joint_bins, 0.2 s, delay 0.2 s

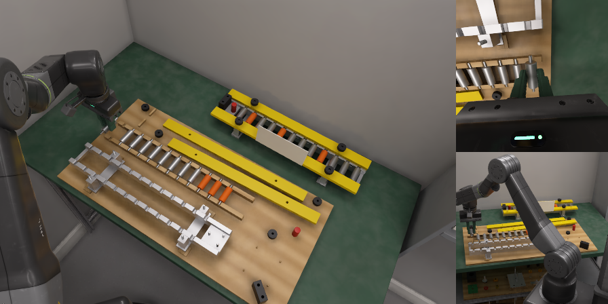R joints 8 52 68 0 60 40, 642 -145 85, 0 0 -100, 74 67 0, 18. Torso joints 445. Base. Camera -32 -258 905, 51 -21 -84, -28 -96 6

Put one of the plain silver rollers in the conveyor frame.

118 117 149 128 118 138 0 128 128 128 128
